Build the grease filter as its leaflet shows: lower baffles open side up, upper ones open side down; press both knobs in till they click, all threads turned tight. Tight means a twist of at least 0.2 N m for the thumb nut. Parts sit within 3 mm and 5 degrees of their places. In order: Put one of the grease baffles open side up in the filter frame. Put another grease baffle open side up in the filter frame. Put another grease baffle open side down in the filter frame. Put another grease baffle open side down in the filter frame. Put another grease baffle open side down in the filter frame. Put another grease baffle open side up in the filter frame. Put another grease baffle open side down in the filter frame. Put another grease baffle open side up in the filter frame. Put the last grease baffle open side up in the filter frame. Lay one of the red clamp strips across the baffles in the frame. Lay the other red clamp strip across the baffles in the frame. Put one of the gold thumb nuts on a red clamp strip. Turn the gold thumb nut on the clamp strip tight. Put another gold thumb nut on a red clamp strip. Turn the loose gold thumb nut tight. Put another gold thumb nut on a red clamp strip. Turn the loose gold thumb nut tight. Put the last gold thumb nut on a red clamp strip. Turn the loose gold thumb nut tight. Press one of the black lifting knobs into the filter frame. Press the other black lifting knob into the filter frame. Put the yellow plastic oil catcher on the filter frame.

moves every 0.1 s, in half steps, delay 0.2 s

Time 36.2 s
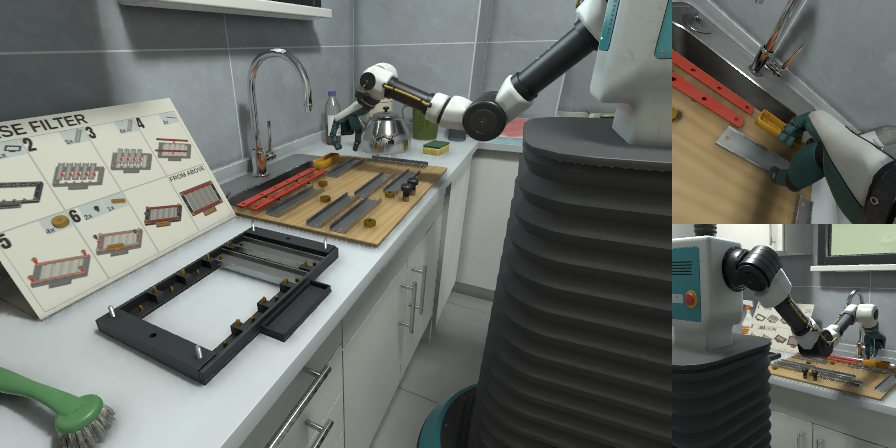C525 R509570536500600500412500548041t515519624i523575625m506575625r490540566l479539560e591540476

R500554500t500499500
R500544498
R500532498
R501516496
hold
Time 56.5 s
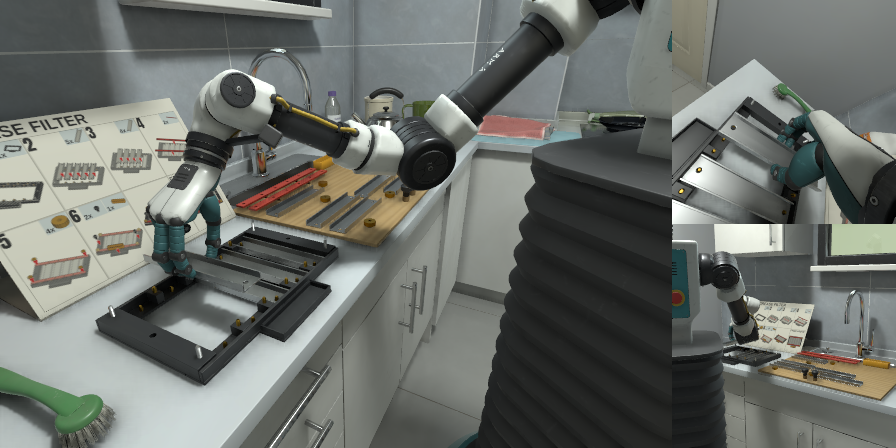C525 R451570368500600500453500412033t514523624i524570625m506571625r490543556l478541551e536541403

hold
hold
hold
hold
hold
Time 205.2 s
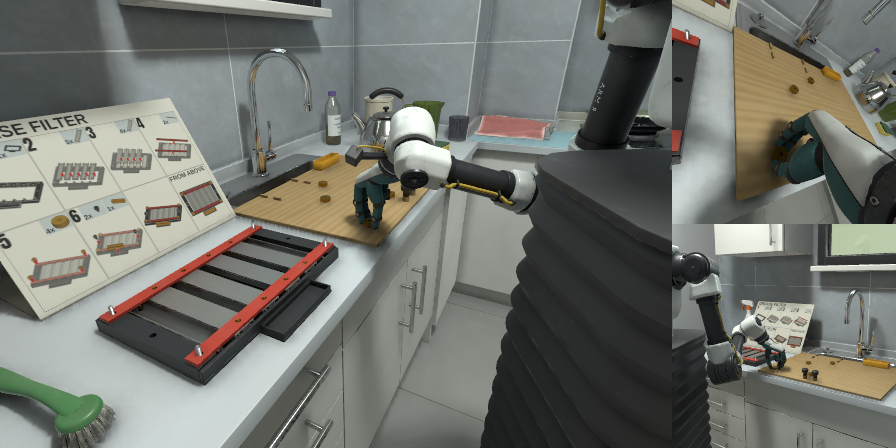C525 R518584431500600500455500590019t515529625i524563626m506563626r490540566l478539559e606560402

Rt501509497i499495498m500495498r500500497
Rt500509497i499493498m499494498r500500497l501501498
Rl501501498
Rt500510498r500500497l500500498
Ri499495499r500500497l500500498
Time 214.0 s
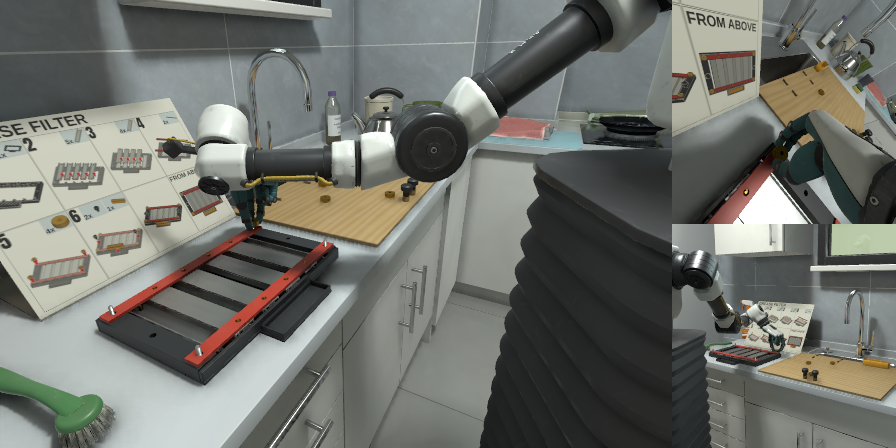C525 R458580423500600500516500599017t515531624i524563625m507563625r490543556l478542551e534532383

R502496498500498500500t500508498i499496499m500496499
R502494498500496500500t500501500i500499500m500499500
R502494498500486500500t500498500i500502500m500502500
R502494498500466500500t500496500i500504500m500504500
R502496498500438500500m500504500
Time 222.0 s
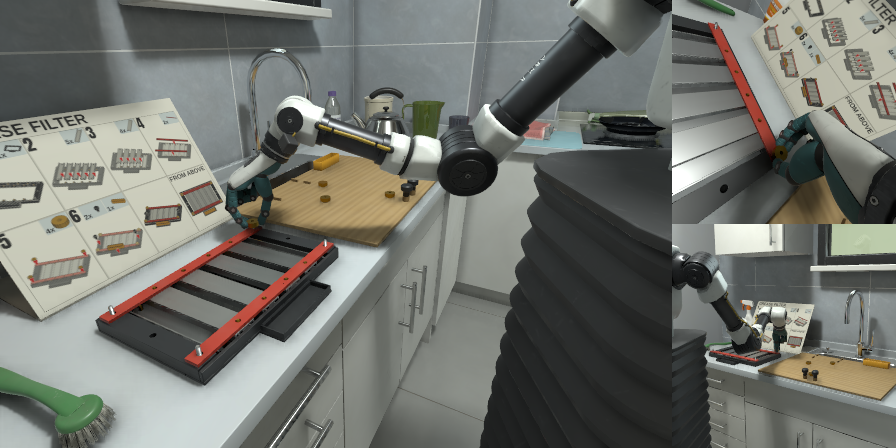C525 R458580424501600500400501498017t515532624i524564625m506563625r490540562l479539557e557548406

R500496498502626500500l500500498
R500496498502626498500
R500496498502624498500m500492497r500501498l500501498
R500494498502614498500
R500494498502602498500
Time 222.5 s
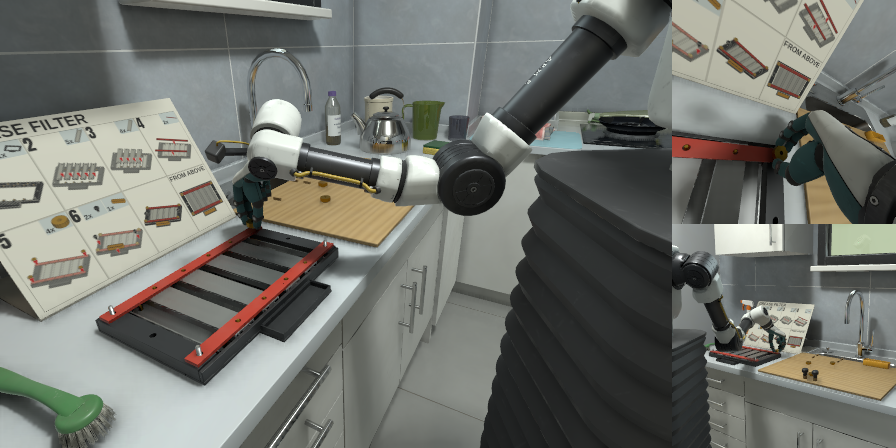C525 R458580424500600499447501585017t515531624i524563625m506562625r490541559l479539553e549546388

R500494498500584498500r500501498l500501499
R502494498500552498500
hold
hold
hold
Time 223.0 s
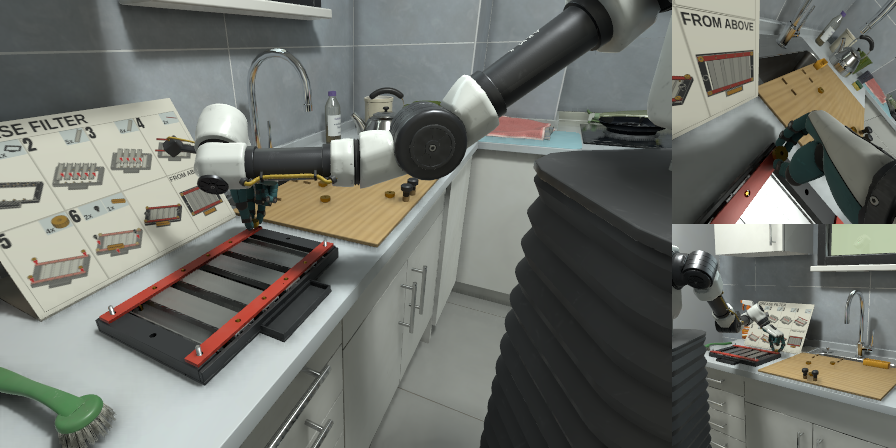C525 R458580424499600500520500598017t513531624i523563625m506562625r490542556l478541552e533531383

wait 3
R502494500
hold
hold
R502494498500498500500t502512497i499495499m500494498r500501500
R502494498500492500500t501503500i500499500m500499500r500501500
R502494498500472500500t500498500i500501500m500501500r500499500
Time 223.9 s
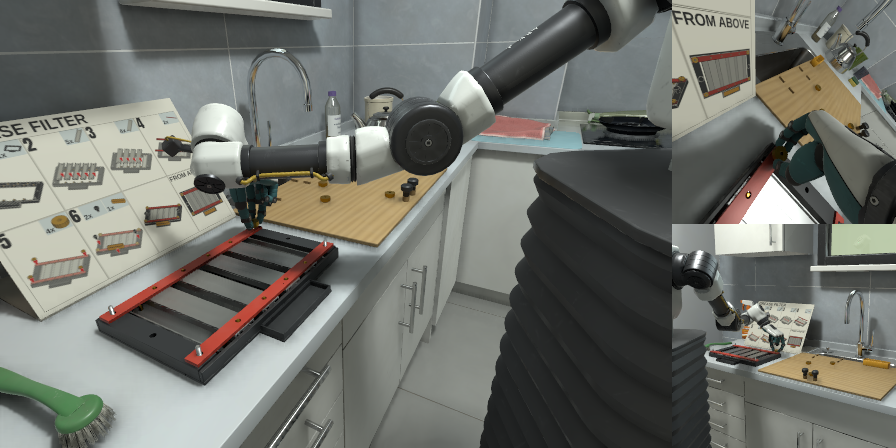C525 R458580424500600499521500598017t514531624i523563625m506562625r490542556l478541551e532530383

R502496498500448500500t500497500i500503500m500504500r500499500
R504496499500416500500i500503500
R504498499500392502500t500498500
R504498501500378502500
R504496501502374502500i500501500m500501500r500498502l500499503
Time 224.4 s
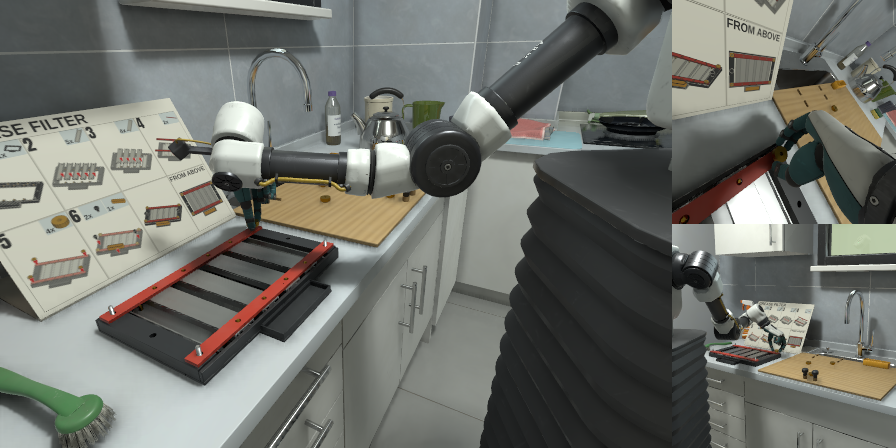C525 R458579424501600499481501598024t514527624i524566625m506566625r490542556l478541551e539538384

R502496500502372502500t501499500r500499506
R502496498500372500500i500501500r500500505l501497504
R500496498500376500500r500500504l501499505
R500496498498378500500
R502498498498382502500r500500502
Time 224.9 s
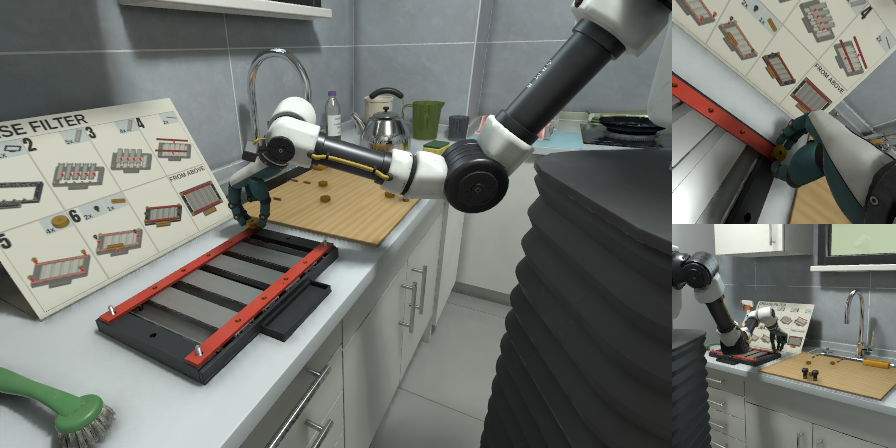C525 R458579424501600501406501534026t515526624i524567625m506567626r490541561l478539555e556550396

R502496498496384501500r500500502l500500502
R502496498498388500500m501501500
R500494498498394500500r500500502
R500494498498410500500r500500502
R500492498496442499500
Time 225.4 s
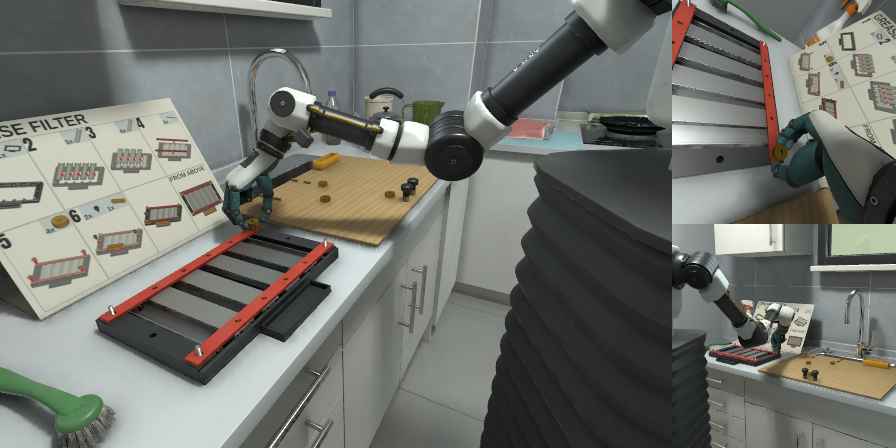C525 R458580424500600501418501443027t515526624i524568625m506568626r490540564l479539559e553541414

hold
hold
R504496499
hold
hold
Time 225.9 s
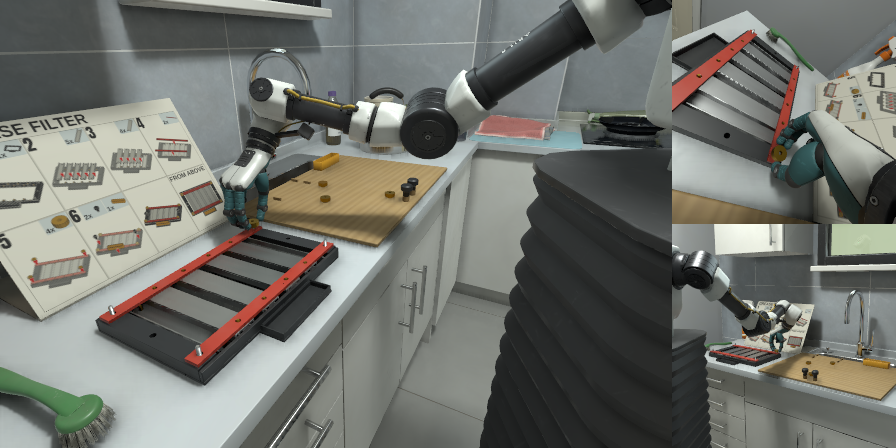C525 R458579424500600500441500419027t515526624i524568625m507568626r490540566l479539560e543532415

hold
R500498498
hold
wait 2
R505496497502502500500t500504500i500495500m500494500
R505496497502508500500
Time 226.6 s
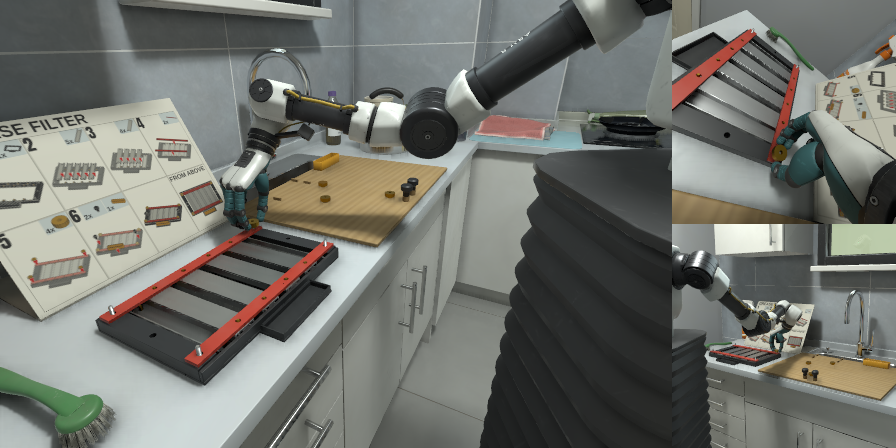C525 R458580424501600500441500419027t515526624i524568625m507568626r490540566l479539560e543532415

R505496497500528500500t500504500i500495500m500494500
R502496498500550500500t500504500i500500499m500499499
R504498499500578500500t501504499i500498499m499497498
R504498499500600500500t502511497i499494498m499493497r500500498l500500498
R505496497500614502500t502517494i498489497m499489496r500500497l501500497
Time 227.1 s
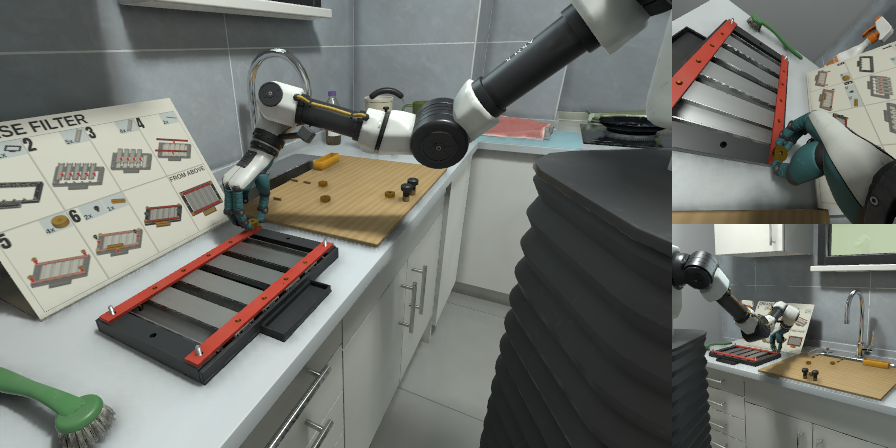C525 R458580424501600500425501434020t514530624i524564625m507564626r490540566l479539560e547536415

R503496496502618502500t502517494i498489497
R503496496502622500500i498489497m500489496r500500497l501501497
R501496496502624500500r499500497
R501496496500626498500l500500498
R501496496502628498500r500500497l500500498
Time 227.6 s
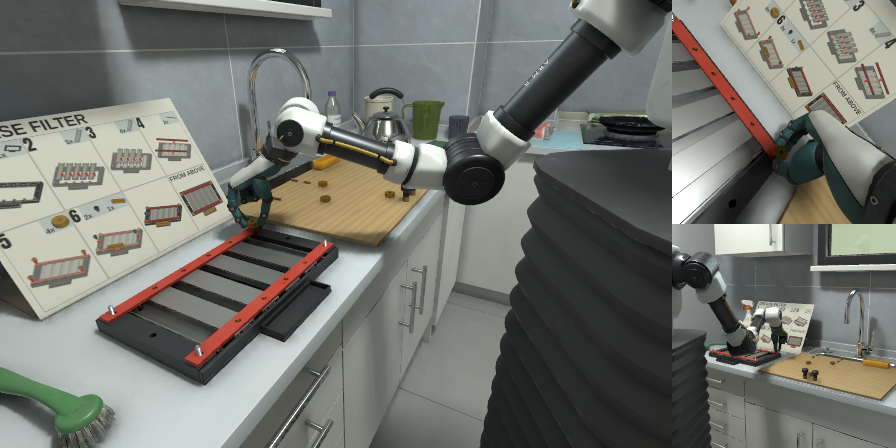C525 R458580424500600499402500522017t515532624i524563625m506563625r491540562l479540556e558549404

R501496496502626498500
R501496496502626498500t502518494m499491496r500501497l500501498
R501496496502616498500
R500494498502604498500
R502494498500592498500t503518494r500501498l500501498
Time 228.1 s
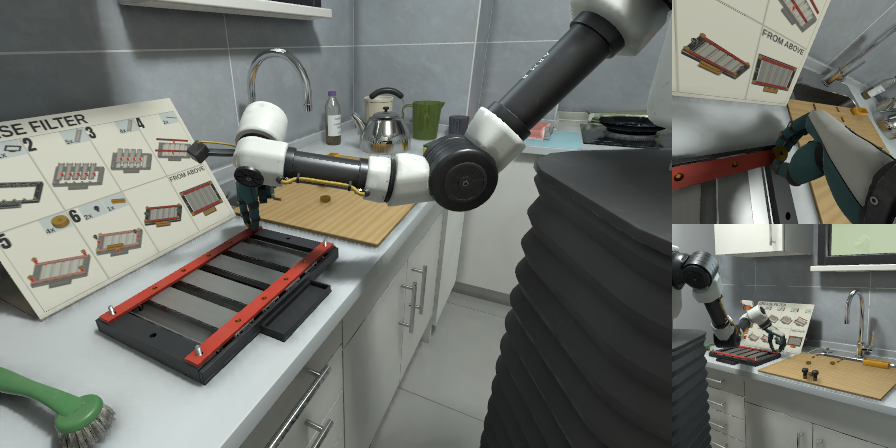C525 R458580424499600499469501595017t514531624i524562625m506562625r490541558l479540553e547545386

R502494498500562498500
R502494498500530498500
Rr499502499
hold
hold
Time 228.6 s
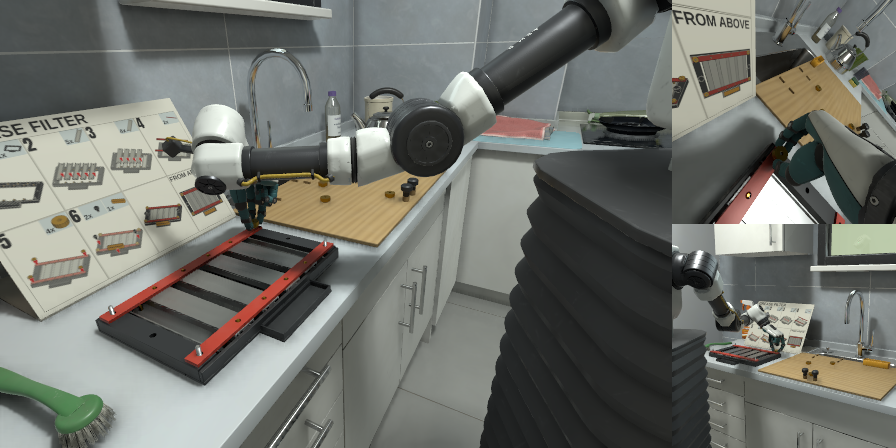C525 R458580424500600500521500598017t514531624i524562625m506562625r490542556l478541551e532530383

hold
hold
R502494498
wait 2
R502494498500498500500t502510497i499495498m500495498
R502494498500492500500t500501500i500499500m500499500
R502494498500472500500t500498500i500502500m500502500
R502494498500448500500t500496500i500504500m500504500
R504496499500418502500
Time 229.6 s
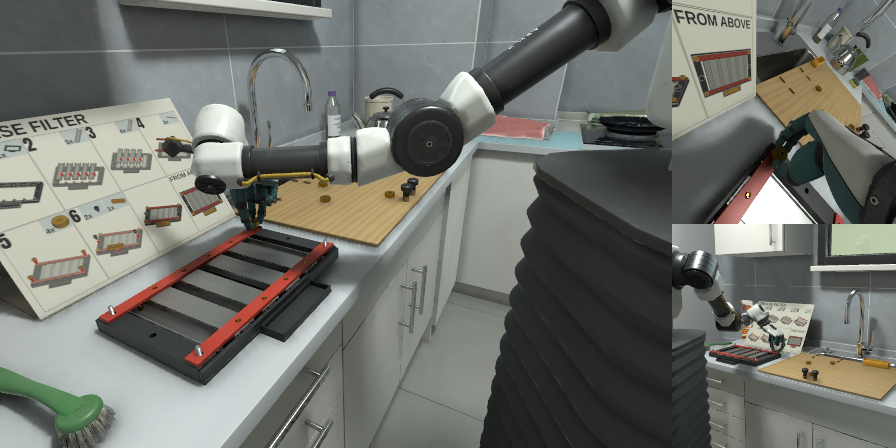C525 R458580424500600500519500598018t515530624i524563625m506562625r489543556l478541551e533531383

R504498499500394502500
R506498499500378500500i500501500m500502500r500499502l500499501
R504496501502374500500i500501500r500498506l501498505
R502496500500374502500r500498504l501499504
R500496498500374502500r501497504l501498504
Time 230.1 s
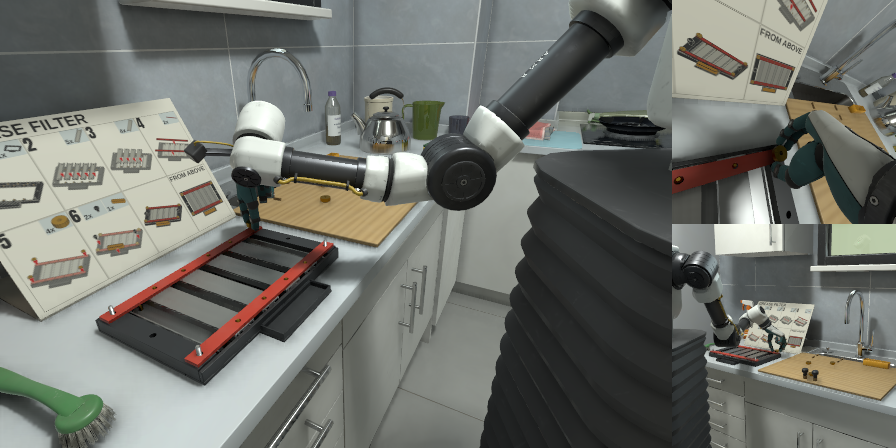C525 R458580424501600499453501588026t514526624i524567625m506566625r489543556l478541551e548545387

R500496498500376502500i500501500r501498504l500499504
R502496498500378500500
R502496500498380500500r500500502l500501503
R500496500498384500500r500500502l501500502
R500496498496390499500
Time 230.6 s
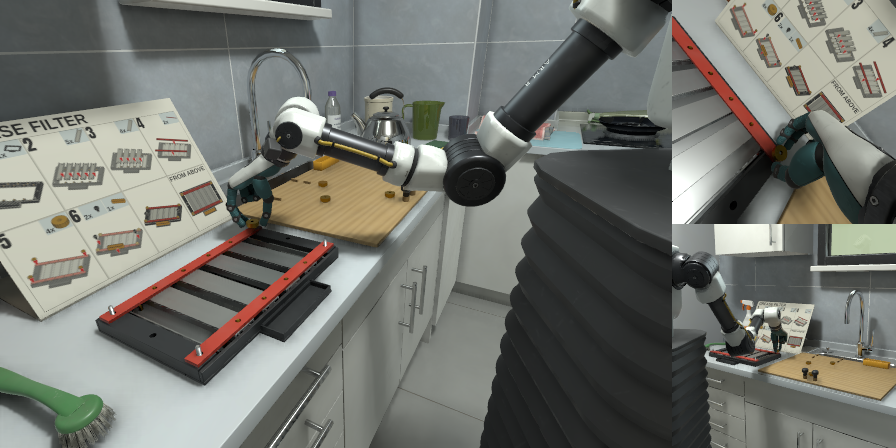C525 R458580424501600501400501505027t514526624i524568625m506568625r491539563l478539558e558548404

R500496498496394499500
R502494498496408499500r499501501
R502494498498442500500
hold
hold
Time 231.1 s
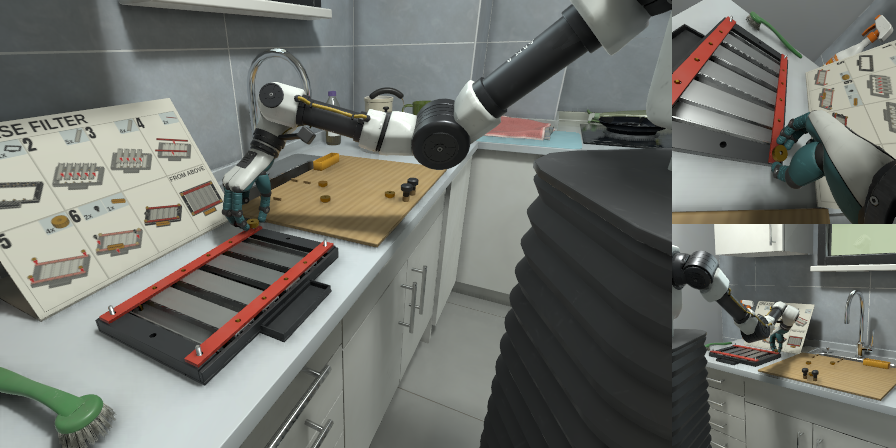C525 R458580424500600501433501426027t514526624i524568625m506568625r490539565l479539560e546535415

hold
R502494498500502500500t501501500i500499500m500498500
R502496498500508500500t501504500i500496500m500495500
R502496498500528500500
R502498498500552500500i500496500m501495500
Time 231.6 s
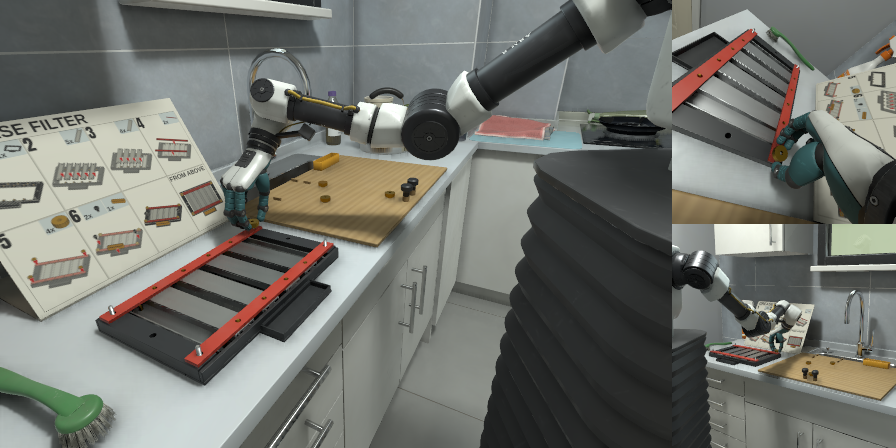C525 R458580424500600500441500419027t515526624i524568625m506567625r490540566l479539560e543532415

R504498499500580500500t500503500i500496500m501497500
R505496497500600500500t500502500i500499500m500498499
R505498497500612500500t501509498i499496499m499494497r500500498l500501498
R503498496502618500500t502516495i498492497m499490495r500500497l501500497
R503498496502622500500t503518494i498491497m499489495l501500497
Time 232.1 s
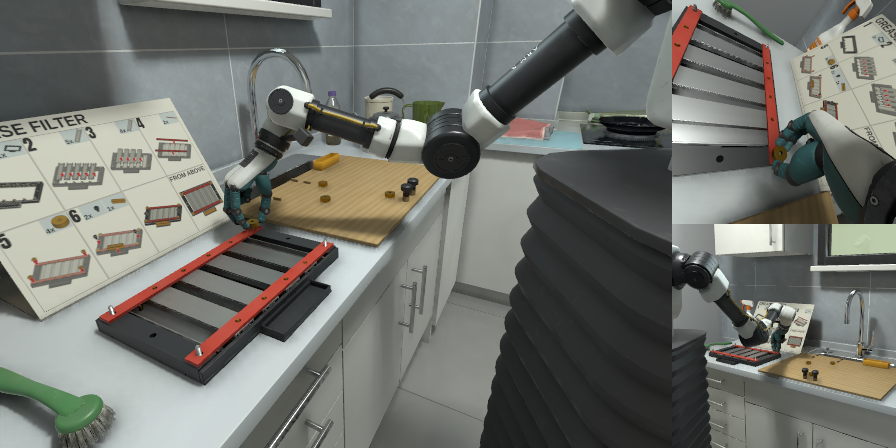C525 R458579424501600500410501455020t515529624i524564626m507564626r490540566l479539560e553542414

R503496496502624500500t503518494i498490497m500489496r500500497l501500497
R503496496502626500500r500500497
R501496496502626498500l500500498
R501496496502626498500t501517494r500501497l500500498
R501496496502626498500
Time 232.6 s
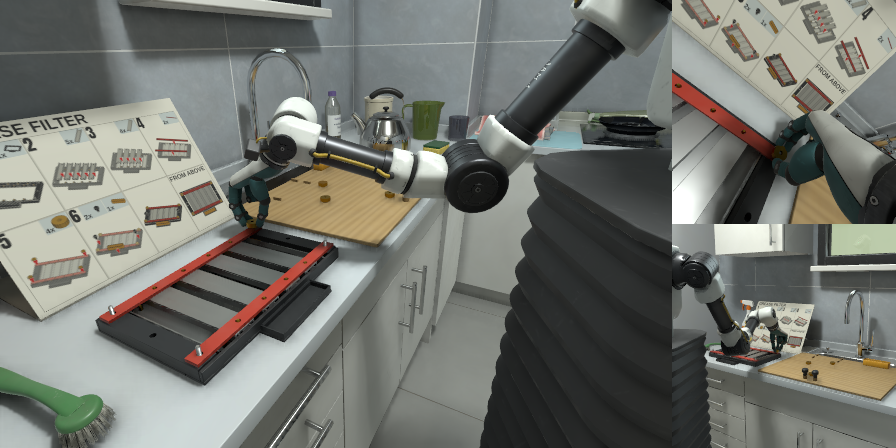C525 R458580424500600499414501551017t516531624i523564625m506563625r490540562l479539556e556550395

R500496498502618498500r500501497l500501498
R500494498502608498500
R500494498502592498500
R502494498502560498500t502519494r500501498l500501498
R502494498500528498500
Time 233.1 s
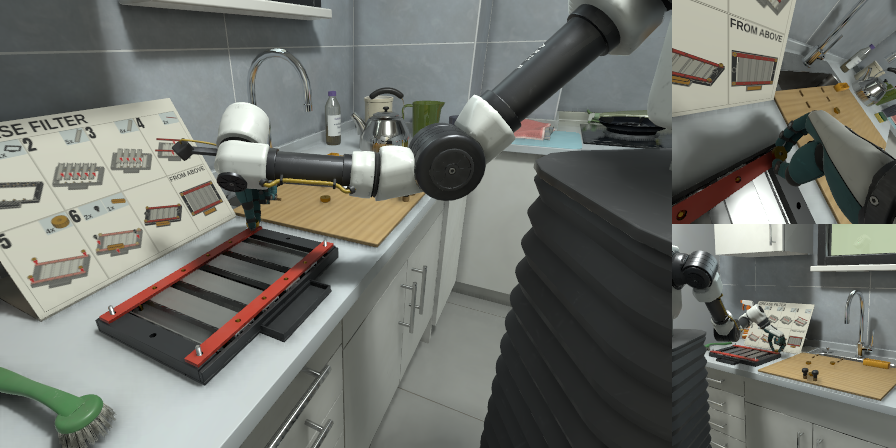C525 R458580424499600499495501600017t515530624i523563625m506562625r490541558l478540553e539538384

hold
Rt503519494r500502499l500501499
hold
R503496496500498500500t501510497i500496499m500495498r500501500
R503496496500496500500t499500500i500499500m500500501r500499500l500499501
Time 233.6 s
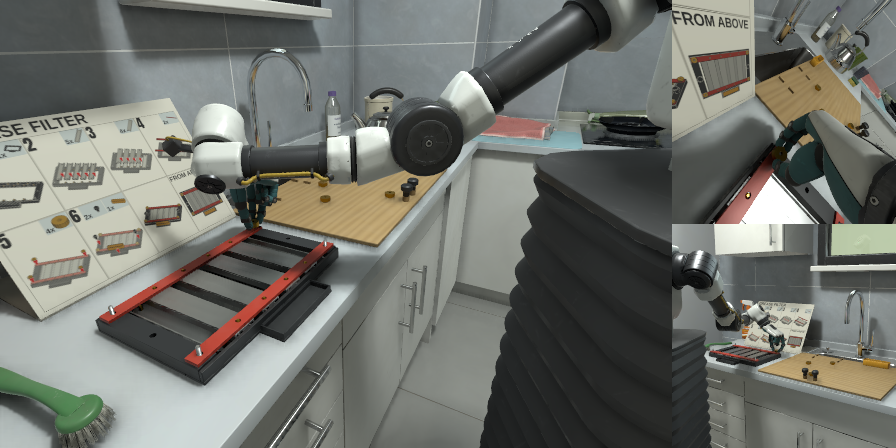C525 R458580424500600500522500598017t515530624i523563625m506562625r490542556l478541551e532530383

R502496498500482500500t499498500i500502500m500502500
R502496498500462500500t499496500i499504500m500504500r500499500
R502498498500432500500t500497500m500503499
R504498499500404500500i500502500
R504496499500384500500m500502500r500499502l501500501
